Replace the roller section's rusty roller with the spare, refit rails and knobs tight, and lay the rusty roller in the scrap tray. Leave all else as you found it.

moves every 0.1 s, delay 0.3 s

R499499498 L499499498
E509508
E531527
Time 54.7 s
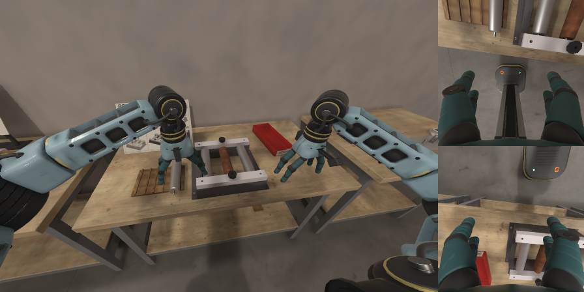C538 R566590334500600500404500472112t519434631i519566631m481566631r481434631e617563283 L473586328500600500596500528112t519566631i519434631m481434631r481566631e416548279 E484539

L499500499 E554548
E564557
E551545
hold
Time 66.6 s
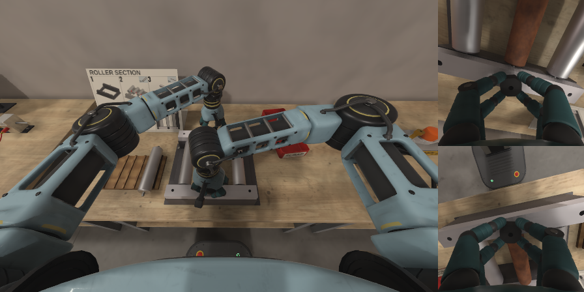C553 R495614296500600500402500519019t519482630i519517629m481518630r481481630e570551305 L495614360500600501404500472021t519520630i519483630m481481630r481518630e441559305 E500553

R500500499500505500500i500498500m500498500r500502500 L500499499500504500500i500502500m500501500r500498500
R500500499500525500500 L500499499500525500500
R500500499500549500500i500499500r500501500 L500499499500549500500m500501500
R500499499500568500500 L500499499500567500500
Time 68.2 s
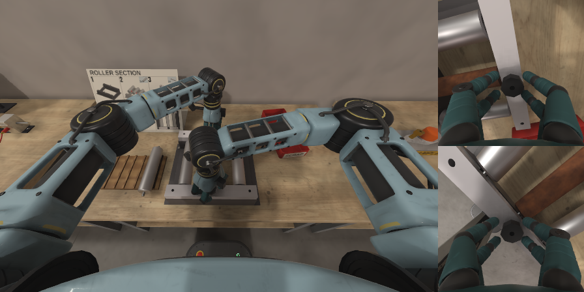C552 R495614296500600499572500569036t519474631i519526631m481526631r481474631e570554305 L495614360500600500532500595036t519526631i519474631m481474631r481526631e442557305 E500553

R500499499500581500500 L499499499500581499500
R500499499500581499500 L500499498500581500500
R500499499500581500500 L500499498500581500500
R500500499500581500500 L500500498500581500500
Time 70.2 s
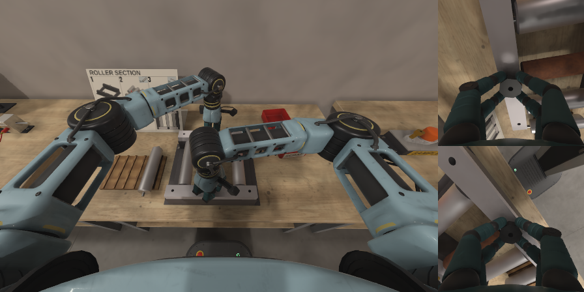C553 R495614296500600500448500415011t519486630i519513630m481516631r481483631e571561304 L495614360500600500493500400014t519514630i519484630m481484631r481515630e442555305 E500553

R499498498501419501500 L499498497500419500500e502505500
R499498498500419501500 L499498497500419500500
R499498497500419500500 L499498497500419500500t499492497
R499498497500419500500 L499498497500419500500
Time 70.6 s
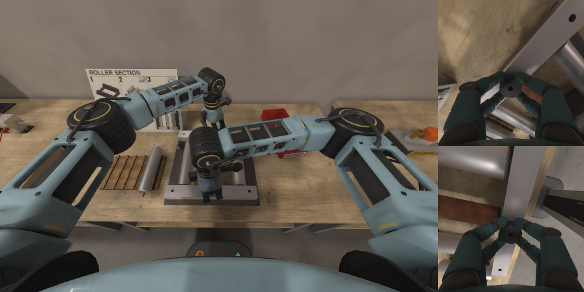C553 R495614296500600500533500406010t520487630i519513630m481515630r481484631e570558304 L495614360500600500573500431013t519514630i519484630m481484630r481515630e441555304 E500553

R499498497501419500500 L500498497500419500500
R499498497501419500500 L500498496500419501500
R499498497500419500500 L500498496500420501500
R500498497500419500500 L500498496500420501500
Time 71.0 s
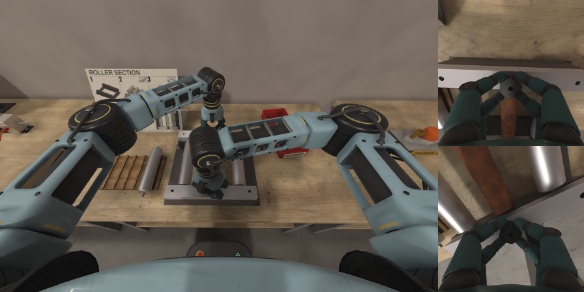C553 R495614296500600500594500467010t520487630i519513630m481515630r481484631e570556304 L495614360500600500599500514013t519514630i519485630m481484630r481515630e441556304 E500553

R500498497500419500500 L500498496500419500500
R500498497500419501500 L500498496500419500500
R500498497500419501500 L500498497500419500500
R500498497500419501500 L500498497500419501500
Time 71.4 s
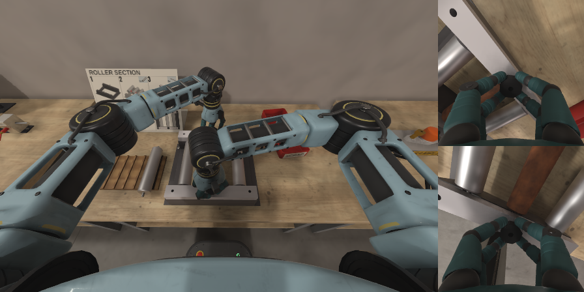C553 R495614296501600500585500553010t520487630i519514630m481516631r481484631e570554305 L495614360500600500551500586013t519514630i519485630m481484630r481515630e441557304 E500553

R500498497500419500500 L500498497500419501500
R500498497500419500500 L500498497500419500500
R501498497500419500500 L500498497500419500500
R501498497500419500500 L500498497500419500500
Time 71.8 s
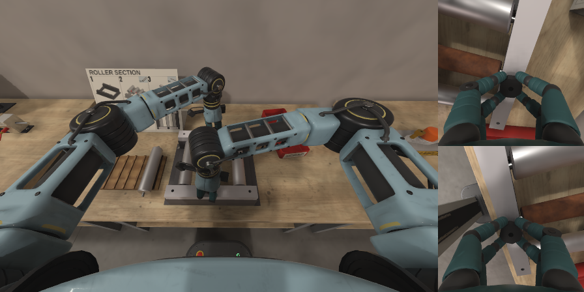C553 R495614296500600500512500599010t520488630i519514630m481516631r481484631e570553305 L495614360500600500464500593013t519514630i519485630m481484630r481515630e441557304 E500553

R501498498500422500500t499510496i500483493r500518492 L500498497500422500500t500494498i500511496m500512495r500487495
R500499498500437500500t499505498i500490496m500488495r500512495 L500498497500438500500t500498500i500504499m500504499r500496499
R500499498500456500500t499494501i500502500m500500499r500500499 L500498497500457500500t500501500i500499500m500499500r500501500e503505499
R500499498500476500500t499487501i500511501m500509500r500491500 L500498497500476500500t500503500i500497500m500497500r500503500
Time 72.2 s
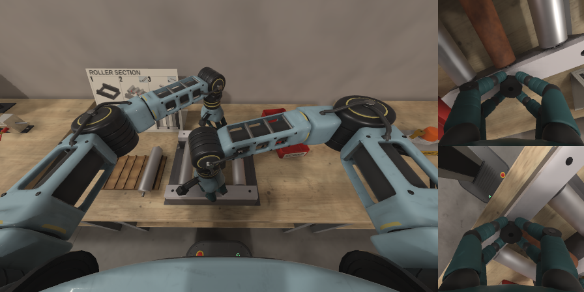C553 R495614296500600500430500571009t520488630i519514630m481516631r481484631e570552305 L495614360500600500405500530013t519514630i519485630m481484630r481515630e441558304 E500553

Rt499487501i500513501m500510500r500490500 Lt500505500i500495500m500496500r500505500
R500499498500496500500t499490500i500512500m500510500r500490500 Lt500510500i500491500m500492500r500509500
Rt499497500i500505500m500505500r500495500 Lt500508501m500491500r500510500
Rm500501500r500499500 Lr500506500
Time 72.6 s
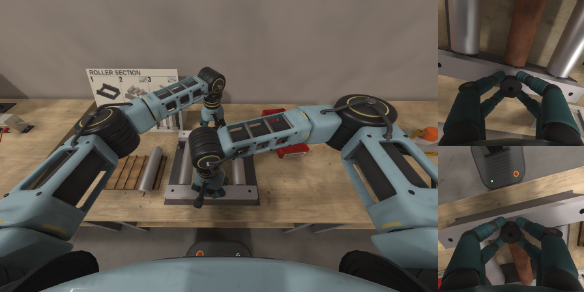C553 R495614296500600500402500521018t519482631i519517630m481518631r481481631e570551305 L495614360500600500404500474017t519516630i519483631m481482631r481517631e442559304 E500553

Rt500501500i500499500r500501500 Lm500498500r500502500
Lm500501500
R500499499500504500500 L500499499500504500500
R501499499500525500500 L500499499500525500500
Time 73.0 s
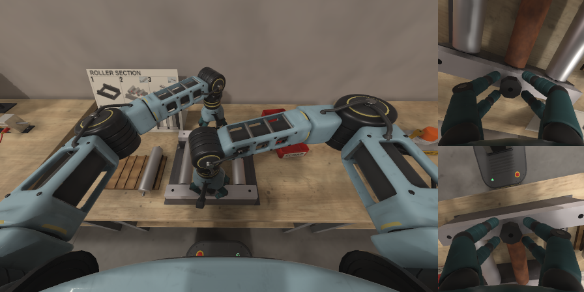C552 R495614296500600500401500517037t518473631i519527631m481527631r481473631e570551306 L495614360500600500405500470034t519525631i519475631m481473631r481527631e442560305 E500553

R501499499500549500500 L500499499500549500500
R500500499500568500500 L500500499500568500500
R500500499500577500500 L500500499500576500500
R500500499500580500500e501501500 L500499499500579500500
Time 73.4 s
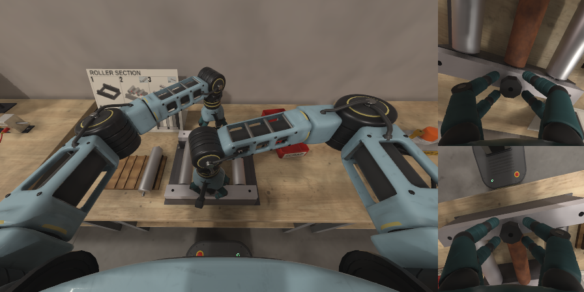C552 R495614296500600500403500524036t518474631i519526631m481526631r481474631e570551306 L495614360500600500403500477035t519526631i519474631m481474631r481527631e442559305 E500553

R500500499500580500500 L500499498500580500500
R500499499500581500500 L500499498500581500500
R500499499500581500500 L499499499500581500500
R500499499500581500500 L500499499500581499500
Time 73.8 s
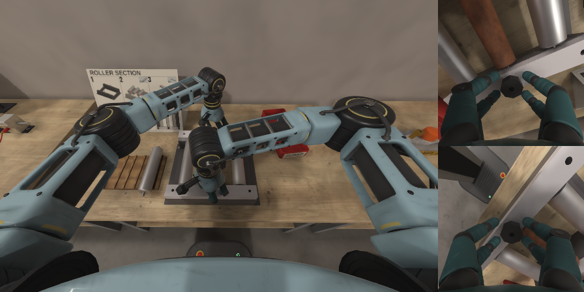C552 R495614296500600500448500586036t518474631i519526631m481526631r481474631e570552305 L495614360500600500415500552035t519526631i519474631m481474631r481527631e442558305 E500553

R500500499500581500500 L500499499500581499500
R500500499500581500500 L500500498500581500500
R500500499500581500500 L499500498500581500500
R500500499500580500500 L500499498500581500500
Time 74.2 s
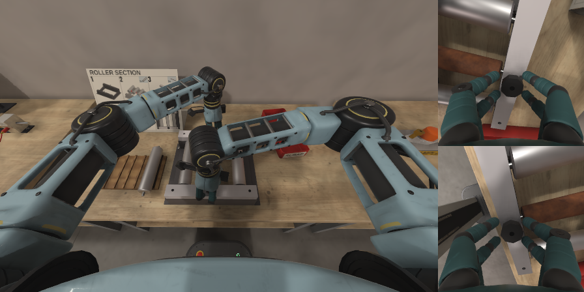C552 R495614296500600500535500594036t518474631i519526631m481526631r481474631e570553305 L495614360500600500488500599035t519526631i519474631m481474631r481527631e442557305 E500553

R500500498500580500500 L500499499500581500500
R500499498500580499500 L500499499500581499500
R500499499500581499500 L500499499500580499500
R500499499500581499500 L499499499500580499500
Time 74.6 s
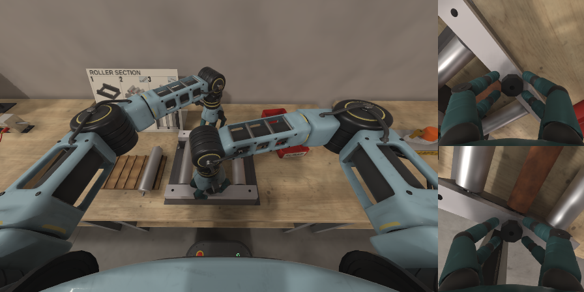C552 R495614296500600500595500531036t518474631i519526631m481526631r481474631e571554305 L495614360500600500570500571035t519526631i519474631m481474631r481527631e442557305 E500553

R500500499500581500500 L500499499501581500500
R500500499500581500500 L500499499500581500500
R500500499500581500500 L500499499500581500500
R500499499500581500500 L500500498500581500500
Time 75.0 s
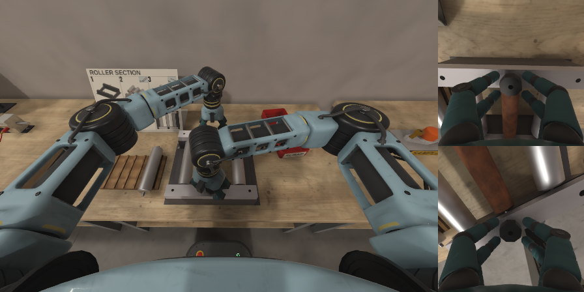C552 R495613296500600500584500446036t518474631i519526631m481526631r481474631e570556305 L495614360500600499600500490035t519526631i519474631m481474631r481527631e442556305 E500553

R500500499500581500500 L500500499500581499500
R500500499500581500500 L499500499500581499500
R500500499500577499500t500506500i500495500m500495500r500506500 L500499499500577500500t500494500i500505500m500506500r500495500
R500500499500560500500t500512500i500489500m500489500r500512500 L500499498500560500500t500488500i500511500m500512500r500489500
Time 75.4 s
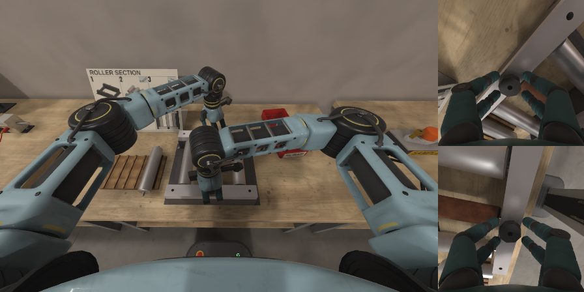C552 R495614296500600500510500400036t518474631i519526631m481526631r481474631e571558305 L495614360500600500554500416035t519526631i519474631m481474631r481527631e441555305 E500553

R500500499500540500500t500512500i500489500m500489500r500512500 L500499498500540500500t500488500i500511500m500512500r500489500
R500499499500522500500t500501500i500497500m500497500r500502500 L500499498500522500500t500495500i500510500m500505500r500490500
R500499498500508500500t500503498i500495498m500495498r500506497 L500499498500508500500t500499500i500499500m500499500r500495500
R500499498500482500500t500508496i500488495m500487494r500513494 L500499498500482500500t500496499i500504499m500506498r500497499
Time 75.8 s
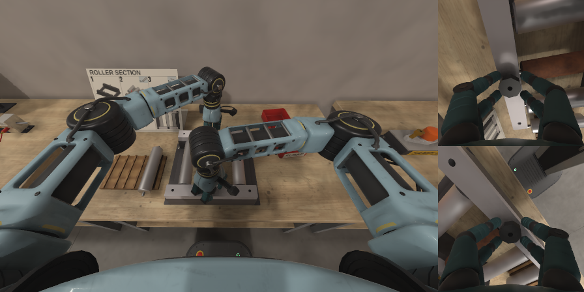C552 R495614296500600500432500427026t518480631i519522631m481522631r481479631e570561305 L495614360500600500473500404025t519520631i519478631m481479631r481522631e441555305 E500553

R500499498500454500500t500512495i500485493m500483493r500517493 L500499498500454500500t500491497i500512496m500514495r500491496
R500499498500433500500t500509496i500489495m500487495r500515494 L500499498500433500500t500487495i500519492m500522491r500484493
R500499498500423500500t500509496i500488495m500486494r500516493 L500499498500424500500t500487494i500520491m500522490r500483492
R500498498500420500500i500487495 L500499498500421500500m500521491
